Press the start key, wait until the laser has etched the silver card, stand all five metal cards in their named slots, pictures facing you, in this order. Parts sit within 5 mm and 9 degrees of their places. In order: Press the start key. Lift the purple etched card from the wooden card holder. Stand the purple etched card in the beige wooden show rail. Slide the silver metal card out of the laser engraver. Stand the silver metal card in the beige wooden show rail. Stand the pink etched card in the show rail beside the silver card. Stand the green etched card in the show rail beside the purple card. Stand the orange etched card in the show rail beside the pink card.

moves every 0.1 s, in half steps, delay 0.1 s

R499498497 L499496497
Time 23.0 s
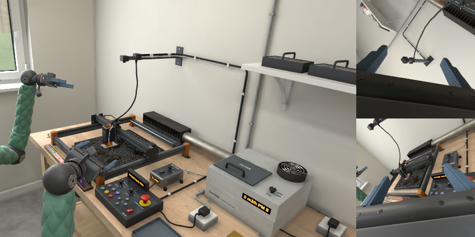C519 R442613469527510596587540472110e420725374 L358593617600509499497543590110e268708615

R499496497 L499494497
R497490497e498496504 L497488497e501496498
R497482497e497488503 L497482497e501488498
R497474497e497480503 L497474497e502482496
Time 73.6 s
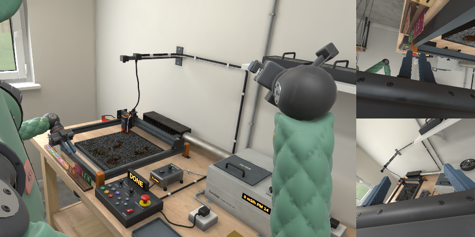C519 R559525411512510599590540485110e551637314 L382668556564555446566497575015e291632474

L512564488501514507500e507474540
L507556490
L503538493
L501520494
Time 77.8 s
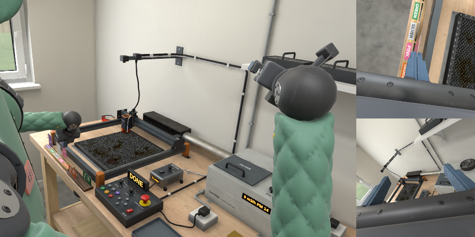C519 R559525411512510599590540485110e551637314 L363668576463584539572500569000e280607482

hold
hold
hold
L497502497
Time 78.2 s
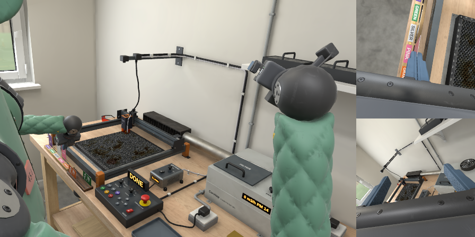C519 R559525411512510599590540485110e551637314 L362670577461582542572500569000e280606483

L497508497
L499512497
L499514497
L499514497
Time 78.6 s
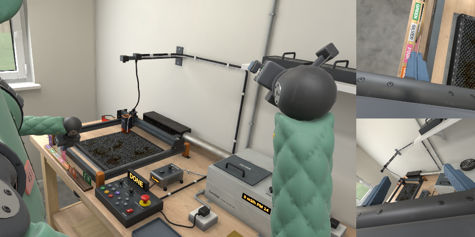C519 R559525411512510599590540485110e551637314 L362673577461582541572500569000e281607483

L500514496
hold
L499500497499500502500
hold
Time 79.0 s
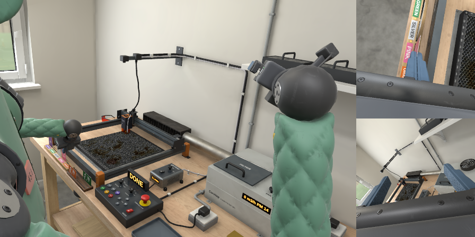C519 R559525411512510599590540485110e551637314 L362675576461582542572500569000e281607483

hold
L499498497500500500515
hold
hold
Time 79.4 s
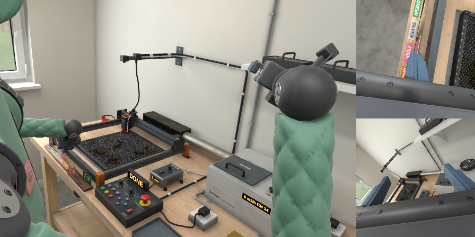C519 R559525411512510599590540485110e551637314 L362675576460582541572500569014e281607483

hold
L502492496499500497500
L511474485490500489500
L523454473478500480500
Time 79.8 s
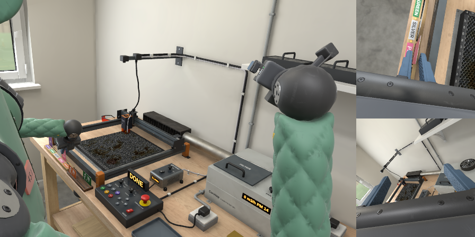C519 R559525411512510599590540485110e551637314 L362675576461583540572500569015e281607482

L530446465474500474500
L533448464473500473500e508526491
L536456461471500472500
L539468460471500472500
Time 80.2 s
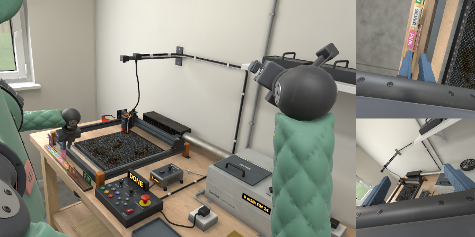C519 R559525411512510599590540485110e551637314 L369665570477594524573500569015e281612479

L540478458471500472500
L541486457471500472500
L542492453471500472500
L545496452473500473500
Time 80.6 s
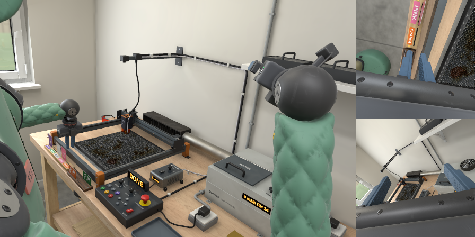C519 R559525411512510599590540485110e551637314 L377661561497600503573500569015e284618477

L545500452473500473500
L545502452473500473500e527546494
L545506452471500472500e528548490
L543508456471500472500e515522500
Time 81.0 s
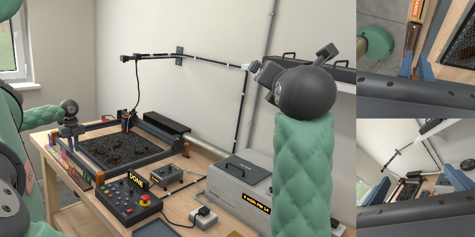C519 R559525411512510599590540485110e551637314 L386662553514598485573500569015e286624475

L537510460471500472500e502498505
L531510463473500473500e506508501
L527512468471498472500
L525516474471500472500
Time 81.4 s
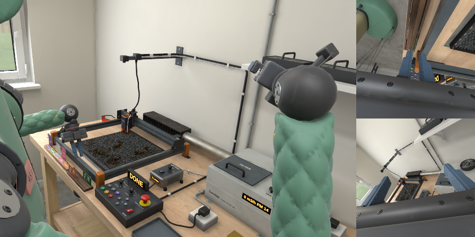C519 R559525411512510599590540485110e551637314 L394664545532588466573500569015e288628473

L520520480471500472500
L513524484473500473500
L508530486473500473500
L507536488475500476500
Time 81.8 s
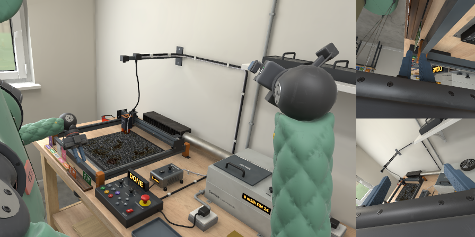C519 R559525411512510599590540485110e551637314 L398669541548571449573500569015e293637470

L507548490483500484500
L507556490492500492500
L504548491
L502530495
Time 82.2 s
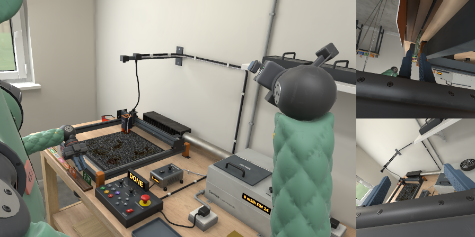C519 R559525411512510599590540485110e551637314 L400679539556557440573500569015e298643467

L500512496
L499502497
hold
hold
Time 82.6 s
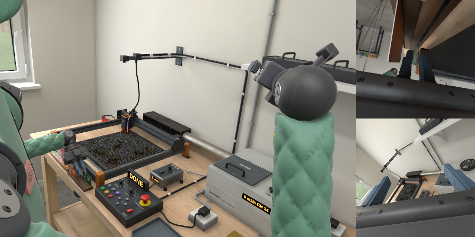C519 R559525411512510599590540485110e551637314 L400684538556558440573500569015e298644466

L499496497500500500485
hold
hold
hold
L499494497
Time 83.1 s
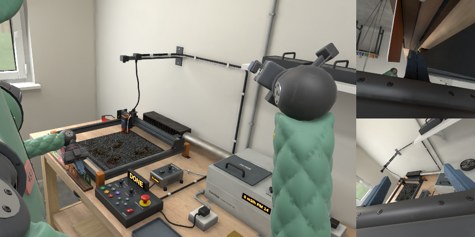C519 R559525411512510599590540485110e551637314 L400684538556557440573500569000e298644466

L499480497502500501500
L498460499505498502500
L493436506512500512500e486474518
L485420513521500522500e476456531
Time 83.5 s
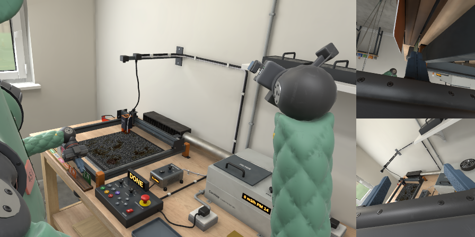C519 R559525411512510599590540485110e551637314 L399677539555562443572500569000e296642467

L480414520527500527500e470442539
L476420525529500528500e472438540
L470432533529502528500e477438542
L463448540529502528500e480442541
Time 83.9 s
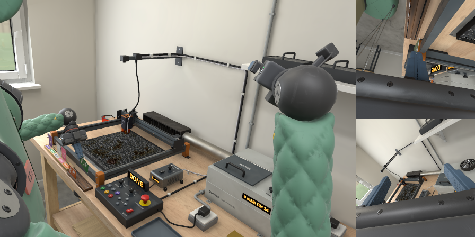C519 R559525411512510599590540485110e551637314 L395661545540581458572500569000e290630473

L452460549529500528500
L446472555529500528500
L440480563529500528500
L435490570528500530500
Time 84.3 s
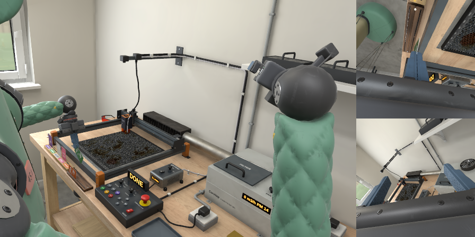C519 R559525411512510599590540485110e551637314 L386655555525593474573500569000e286621478

L432494571528500530500
L432494571531500529500
L431496573531500529500
L431496573531500529500
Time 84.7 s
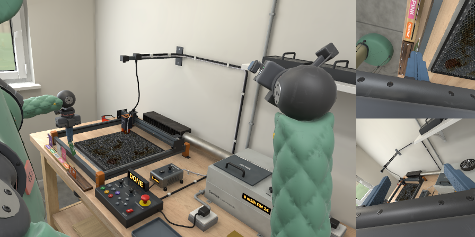C519 R559525411512510599590540485110e551637314 L371655572502600497572500569000e282610483

L432492571531500529500
L432492571529500528500e505490513
L431492573531500529500e511510509
L432496571531500529500e508500512
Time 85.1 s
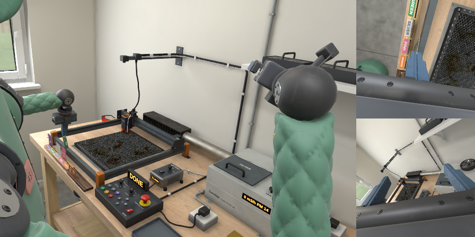C519 R559525411512510599590540485110e551637314 L357654588483597518572500569000e282607484

L432502566530500531500e501482513
L432510560529500528500
L441534540525500524500
L453556519519500517500
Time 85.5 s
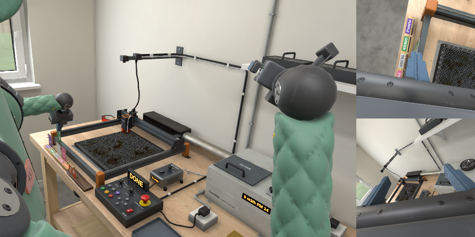C519 R559525411512510599590540485110e550637314 L344657601465586536572500569000e280603485

L468562499512500512500
L481550489507500505500
L491528490504502502500
hold
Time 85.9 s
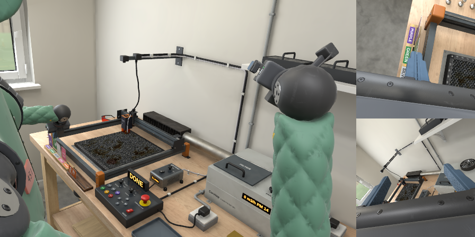C519 R559525411512510599590540485110e550637314 L339668601461582541572500569000e279604482

hold
hold
L499502497500498500500
L499508497
L499512497
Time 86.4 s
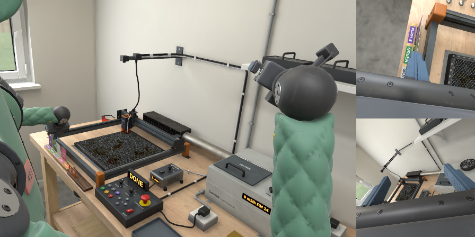C519 R559525411512510599590540485110e550637314 L339669601460582541572500569000e280605482

L500514496
L500514496
L500514496
L499508497
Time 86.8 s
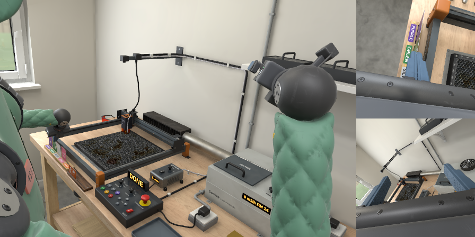C519 R559525411512510599590540485110e550637314 L339672601460582542572500569000e280605482

hold
hold
hold
L499496497500500500515
hold
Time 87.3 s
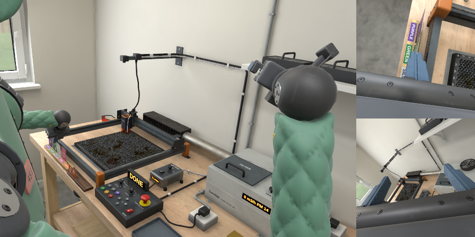C519 R559525411512510599590540485110e550637314 L339673601460582542572500569000e280605483

hold
hold
L500478496493500495500
L500446496483500484500e502500505
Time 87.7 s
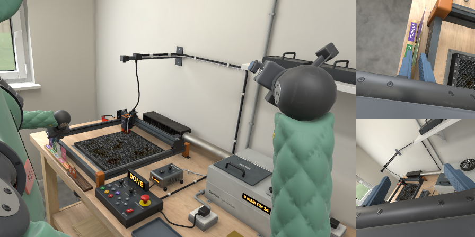C519 R559525411512510599590540485110e550637314 L339673600461582541572500569015e280605483

L508430486474500475500e504506502
L523436468471500472500e514538493
L540456448471500472500e523556488
L555476430472500470500e521554487
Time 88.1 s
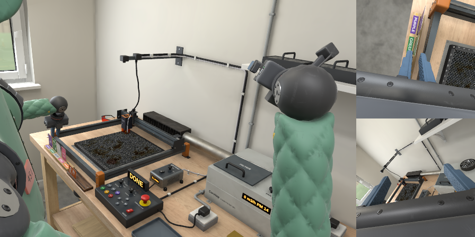C519 R559525411512510599590540485110e551637314 L342661596476594525572500569015e280608481

L565488417471500472500e516540489
L571498407471500472500e506520492
L575500404471500472500e504516491
L576500400471500472500e510528487
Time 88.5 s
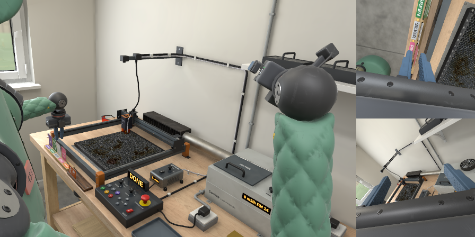C519 R559525411512510599590540485110e551637314 L356660580495600505573500569015e282617477

L571502407469500471500
L563506416469500471500e516536487
L552510431469500471500e510522491
L543516442469498471500e507514494
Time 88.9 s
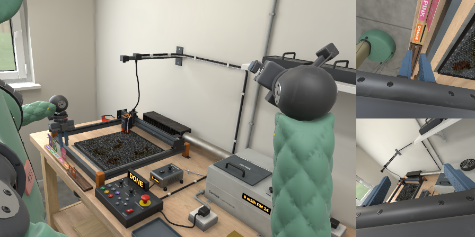C519 R559525411512510599590540485110e551637314 L371661560517597481573500568015e284625471

L533520455471498472500e499496502
L523522467471500472500e502500505
L517524475471500472500e514518504
L512526481472500470500e521526502
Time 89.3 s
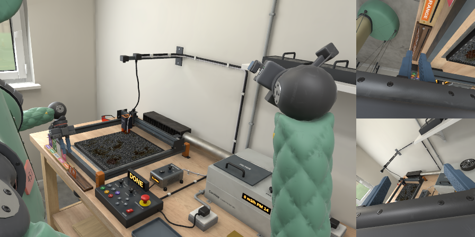C519 R559525411512510599590540485110e551637314 L376666553536585462573500569015e285626470

L510528482472500470500e510504511
L506530485471500472500e509500515
R498498495 L506540485476500479500e518516510
L507552488485498485500
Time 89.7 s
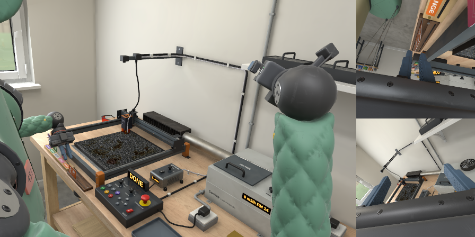C519 R559525411512510599590540485110e551637314 L378672551549569447573500569015e286627471

L507552490
L504542491499500497500
L502522495
hold
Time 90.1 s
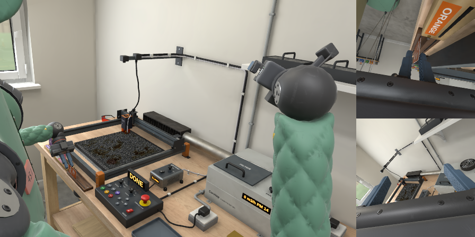C519 R559525411512510599590540485110e551637314 L379683549553564444572500569015e289632469

hold
hold
L499496497500500500485
hold
hold
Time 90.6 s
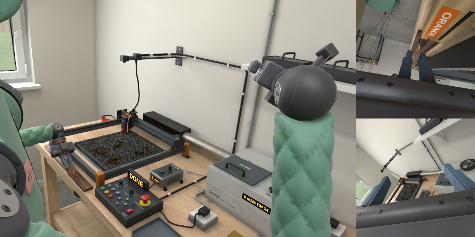C519 R559525411512510599590540485110e551637314 L379683549553564444572500569015e289632470

hold
hold
hold
L499488497501500503500
L498470499
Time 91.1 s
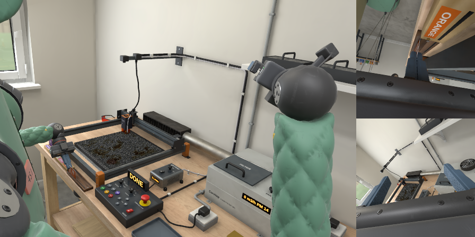C519 R559525411512510599590540485110e551637314 L379683549553564445572500569000e289632470

L497444501509500508500
L498420504518500519500
L498412505526500525500
L497418507529500528500
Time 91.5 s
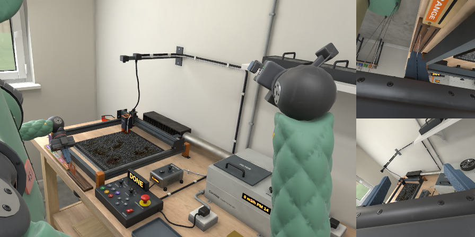C519 R559525411512510599590540485110e551637314 L379671550546574451572501569000e284624471

L495438507529500528500
L494454508529500528500
L493470510529500528500
L493478512529500528500
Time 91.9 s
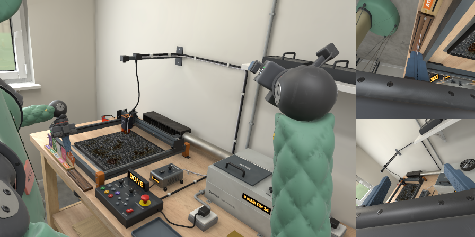C519 R559525411512510599590540485110e551637314 L378659552530590468572500569000e279615474

L493484512529500528500
L493488512529500528500
L494490513529502528500e506488522
L494494513529502528500e515512515
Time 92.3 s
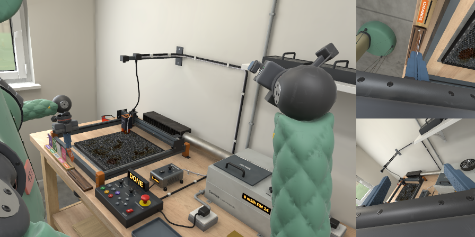C519 R559525411512510599590540485110e551637314 L377657555514598486572500569000e278609476

L493496512529500528500e513506516
L493498512529498528500e505480524
L493500512529500528500e503466532
L493500512529500528500
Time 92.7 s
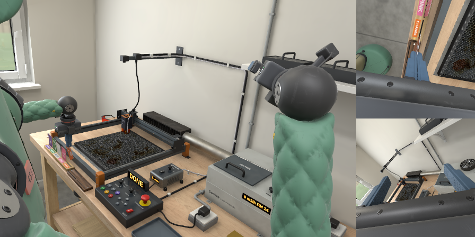C519 R559525411512510599590540485110e551637314 L376657559491599510572500569000e279607479

L493504512529500528500
L493508512529500528500
L493520512529500528500
L493536512529500528500
